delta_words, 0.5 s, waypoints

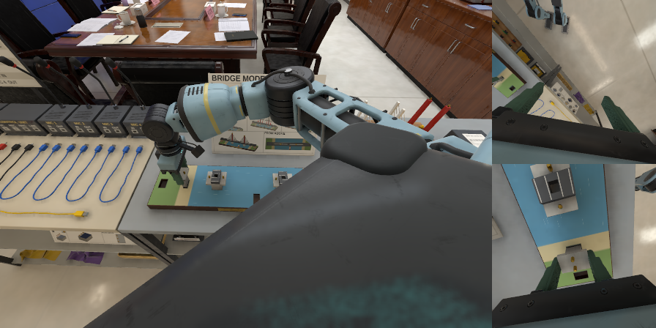R -208 505 365, -1 100 -1, -4 -1 -100, 49. L -419 209 -32, 0 100 0, -79 0 -62, 110. Base. Head -38 51. Camera 1391, 0 78 63, 100 0 0

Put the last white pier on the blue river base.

R down 10 tipaway 0 close 10 L right 0 tipaway 0 B500500500
